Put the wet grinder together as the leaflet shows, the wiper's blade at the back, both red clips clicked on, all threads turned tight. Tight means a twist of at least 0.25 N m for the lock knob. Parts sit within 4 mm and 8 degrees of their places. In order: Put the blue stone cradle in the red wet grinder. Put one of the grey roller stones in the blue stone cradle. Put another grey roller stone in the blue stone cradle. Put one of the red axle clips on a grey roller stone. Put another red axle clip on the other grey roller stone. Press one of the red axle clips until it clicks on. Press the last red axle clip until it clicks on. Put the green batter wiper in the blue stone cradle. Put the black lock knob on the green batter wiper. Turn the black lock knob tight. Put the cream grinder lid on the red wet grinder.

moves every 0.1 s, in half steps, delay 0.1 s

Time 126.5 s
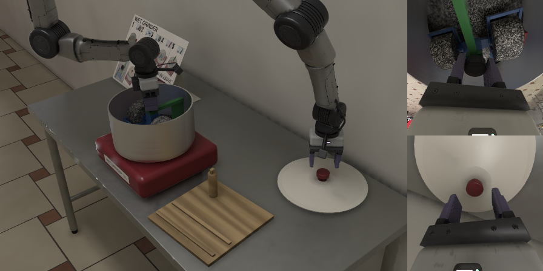C533 R583724551501600500401501513062e555603531 L452689587500600500512500401039e376641616

L502498502500614500500
L504498501500614500500e552480578
L504498501500616500500
L504498501500616500500
L502498502500614500500
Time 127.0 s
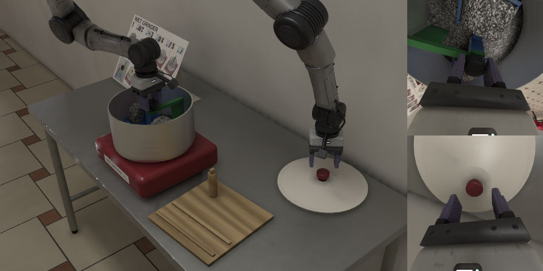C533 R583724551500600500401501513062e555603531 L452689587500600500429500430039e387637636

L502498500500614500500
L502498500500614500500
L502498500500616500500
L502498500500616500500e579452545
L502498500500616500500
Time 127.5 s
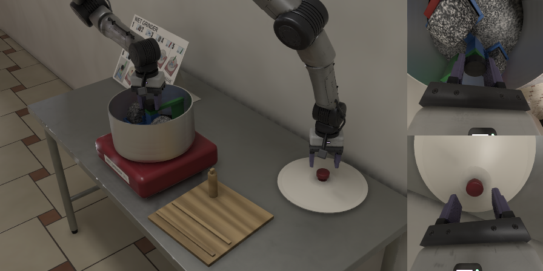C533 R583724551501600500401501513062e555603531 L452689587500600500405500533039e402628650

L502498500500614500500
L502498502500614500500e547468516
L502498502500614500500e515488506
L502498502500614500500e502498502
L502498502500612500510e502498502
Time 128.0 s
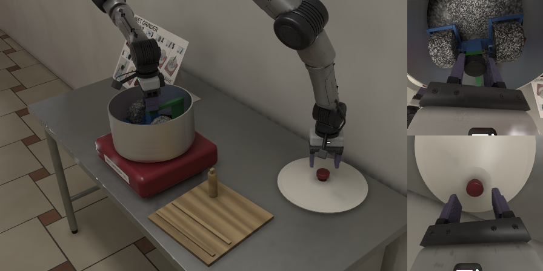C533 R583724550501600500401501513062e555603531 L452689587500600500478500598039e416619657

L502498502500594500508e498500500
L502498502500570500500
L500498502500540500500e511492504
L500500500500510500500
L498500498500468500500
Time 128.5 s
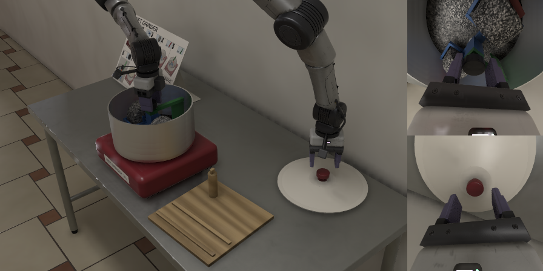C533 R584724551501600500401501513062e555603531 L453689588500600500540500592047e417618657

L500500498500432500500
L500500500500406500500
L500500500500394500500
L498500500500388500500
L498500500502388500500
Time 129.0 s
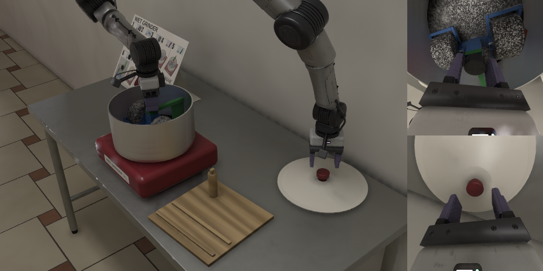C533 R583724551501600500401501513062e555603531 L453689587500600499470500596047e406626653

L500500500502388500500e430542447
L500500500500388500500
L500502500500388500500
L500500500502388500500
L500500498502388500500
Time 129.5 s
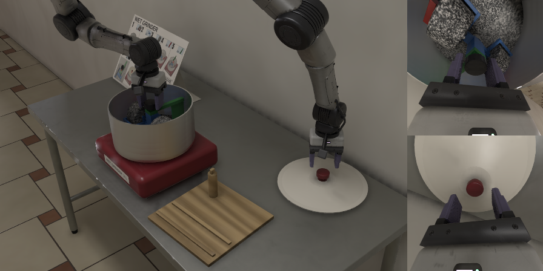C533 R583724551501600500401501513062e555603530 L453689588500600499403500525047e389636639

L500500498502388500500
L500500500500388500500
L500500500500388500500
L500500500502388500500
L500500498502388500500
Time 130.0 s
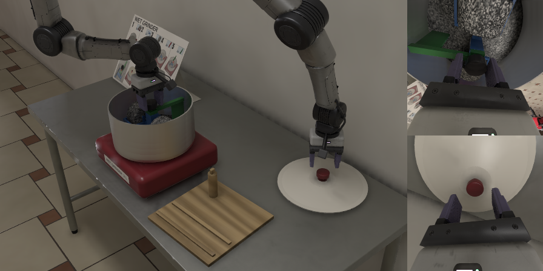C533 R583724551501600500401501513062e555603530 L452689588500600499427499431047e377641620

L500500498502388500500
L500500500500388500500
L502500500500388500500
L502500500502388500500
L502500498502388500500
